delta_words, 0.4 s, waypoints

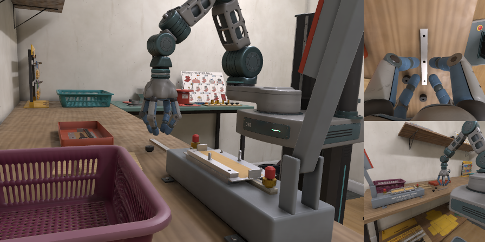R -65 172 951, 1 100 0, 93 -1 -36, 34, tips 0 -27 158, 27 0 157, 0 27 157, -27 0 158. Camera 230, 1 15 99, 100 -3 0

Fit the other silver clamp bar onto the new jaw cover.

R down 38 ccw 1 open 1t500500500i500500500m500500500r500500500
